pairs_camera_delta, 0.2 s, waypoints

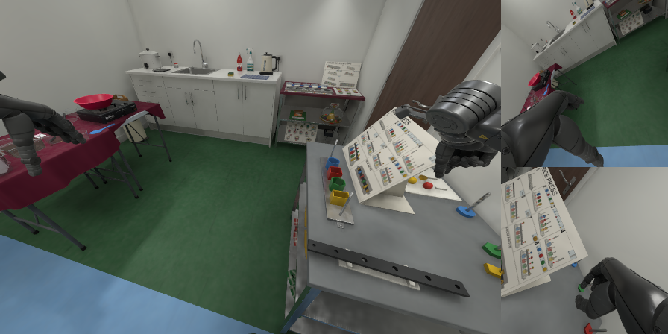R 514 12 443, 19 83 52, 91 -35 22, 6, tips 16 30 123, 17 59 124, 6 43 73, -10 40 65, -21 39 59. L -411 -31 359, -1 78 62, 10 62 -78, 96, tips 15 12 123, 21 -106 124, 4 -106 125, -13 -107 122, -28 -104 102. Base. Head -6 33. Camera 527, 1 -78 -62

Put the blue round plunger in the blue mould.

R: position x=+53 y=+13 z=-15 rotation rx=-2.5 ry=-2.4 rz=-5.1 grip=+7 thumb thumb_x=-1 thumb_y=-4 thumb_z=+2 index index_x=-2 index_y=+7 index_z=+1 middle middle_x=+0 middle_y=+0 middle_z=+1 ring ring_x=+0 ring_y=+0 ring_z=+1 little little_x=+0 little_y=+0 little_z=+0 | L: position x=+0 y=+0 z=+0 | base forward=+0 left=+0 turn_left=+0.0
